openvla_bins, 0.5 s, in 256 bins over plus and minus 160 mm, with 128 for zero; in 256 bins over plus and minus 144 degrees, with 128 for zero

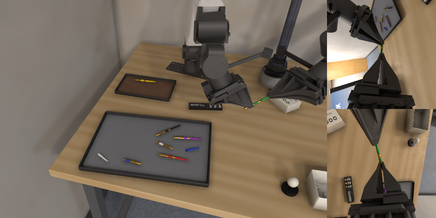R 234 -14 758, 47 80 36, 5 39 -92, 6. L 291 -40 755, -80 60 -2, 41 56 72, 3. Camera 1398, 0 -77 -64

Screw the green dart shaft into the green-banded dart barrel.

128 128 128 128 128 128 3 129 129 128 87 153 134 0
